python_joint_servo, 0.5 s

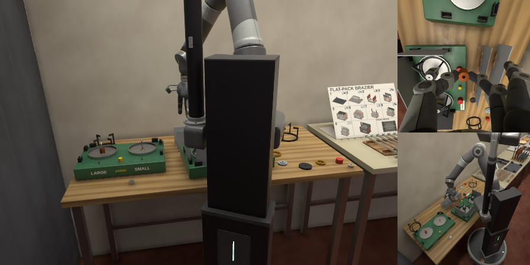R joints -28 24 29 123 -31 42 29, 328 355 217, 2 1 -100, 85 52 3, 17, tips 0 -21 176, 30 97 176, 0 18 178, -30 95 176. Torso joints 908. Base. Camera -921 -193 656, 87 35 -36, 36 -93 -3
arm.servo_j([-0.491, 0.414, 0.499, 2.150, -0.542, 0.730, 0.503])
arm.gripper.move(0.017)
arm.move_thumb(0.000, -0.021, 0.176)
arm.move_index(0.030, 0.097, 0.176)
arm.move_middle(0.000, 0.018, 0.178)
arm.move_ring(-0.030, 0.095, 0.176)
torso.move(0.908)
base.move(0.000, 0.000, 0.000)

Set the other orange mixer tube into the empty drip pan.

arm.servo_j([-0.741, 0.548, 0.507, 1.961, -0.639, 0.829, 0.731])
arm.gripper.move(0.002)
arm.move_thumb(0.000, -0.010, 0.172)
arm.move_index(0.030, 0.098, 0.176)
arm.move_middle(0.000, 0.001, 0.171)
